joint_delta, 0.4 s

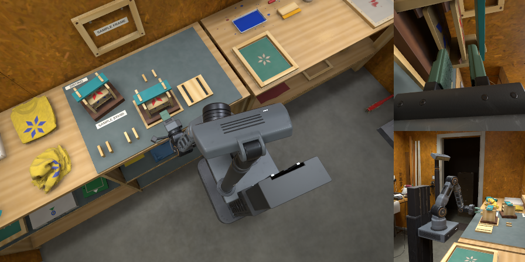R joints -69 24 137 -116 81 -107, 354 306 118, 99 11 0, 0 0 100, 26. Torso joints 472. Base. Camera -147 311 1168, 33 -10 -94, -39 -92 -3

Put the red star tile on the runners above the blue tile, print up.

R413483535583532508524 B500500500
